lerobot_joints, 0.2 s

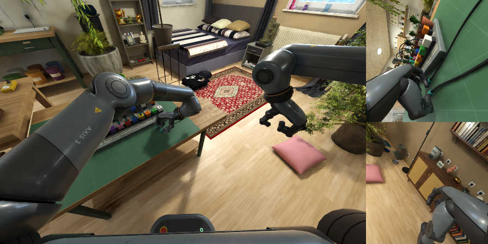R joints 111 92 -108 114 -83 115 -20, 391 -338 193, 0 -1 -100, -57 -82 1, 28, tips 17 16 107, 27 77 109, 6 44 74, -13 41 66. L joints 98 13 -119 53 -89 104 -78, 548 105 13, -39 41 -83, -51 -84 -18, 6, tips 18 -31 107, 25 -62 109, 6 -44 75, -13 -40 67. Torso joints 514. Base. Head -1 47. Camera 129 -2 528, 68 -2 -74, -3 -100 0
{"right_j1.pos": 111.1, "right_j2.pos": 92.1, "right_j3.pos": -108.0, "right_j4.pos": 113.7, "right_j5.pos": -82.9, "right_j6.pos": 115.1, "right_j7.pos": -20.0, "right_grip.pos": 29, "right_thumb_x.pos": 17.0, "right_thumb_y.pos": 15.9, "right_thumb_z.pos": 107.5, "right_index_x.pos": 26.7, "right_index_y.pos": 76.7, "right_index_z.pos": 109.1, "right_middle_x.pos": 5.6, "right_middle_y.pos": 43.9, "right_middle_z.pos": 74.5, "right_ring_x.pos": -13.1, "right_ring_y.pos": 40.5, "right_ring_z.pos": 66.4, "left_j1.pos": 98.4, "left_j2.pos": 13.3, "left_j3.pos": -119.3, "left_j4.pos": 53.0, "left_j5.pos": -88.6, "left_j6.pos": 103.6, "left_j7.pos": -77.9, "left_grip.pos": 6, "left_thumb_x.pos": 17.5, "left_thumb_y.pos": -30.5, "left_thumb_z.pos": 107.3, "left_index_x.pos": 25.3, "left_index_y.pos": -62.3, "left_index_z.pos": 109.4, "left_middle_x.pos": 5.6, "left_middle_y.pos": -43.7, "left_middle_z.pos": 74.6, "left_ring_x.pos": -13.1, "left_ring_y.pos": -39.9, "left_ring_z.pos": 66.6, "t1.pos": 514.1, "forward.pos": 0.0, "left.pos": 0.0, "turn_left.pos": 0.0, "pan.pos": -1.5, "tilt.pos": 47.4}

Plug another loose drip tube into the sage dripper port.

{"right_j1.pos": 111.1, "right_j2.pos": 92.1, "right_j3.pos": -108.0, "right_j4.pos": 113.7, "right_j5.pos": -82.9, "right_j6.pos": 115.1, "right_j7.pos": -20.0, "right_grip.pos": 29, "right_thumb_x.pos": 17.6, "right_thumb_y.pos": 15.4, "right_thumb_z.pos": 107.4, "right_index_x.pos": 26.4, "right_index_y.pos": 76.3, "right_index_z.pos": 109.0, "right_middle_x.pos": 5.6, "right_middle_y.pos": 43.9, "right_middle_z.pos": 74.6, "right_ring_x.pos": -13.2, "right_ring_y.pos": 40.5, "right_ring_z.pos": 66.6, "left_j1.pos": 99.2, "left_j2.pos": 13.7, "left_j3.pos": -118.9, "left_j4.pos": 52.9, "left_j5.pos": -87.9, "left_j6.pos": 104.7, "left_j7.pos": -79.2, "left_grip.pos": 6, "left_thumb_x.pos": 17.7, "left_thumb_y.pos": -30.3, "left_thumb_z.pos": 107.5, "left_index_x.pos": 25.3, "left_index_y.pos": -61.3, "left_index_z.pos": 108.4, "left_middle_x.pos": 5.6, "left_middle_y.pos": -43.7, "left_middle_z.pos": 74.7, "left_ring_x.pos": -13.3, "left_ring_y.pos": -40.1, "left_ring_z.pos": 66.2, "t1.pos": 514.1, "forward.pos": -0.1, "left.pos": 0.0, "turn_left.pos": 0.0, "pan.pos": -1.5, "tilt.pos": 47.4}
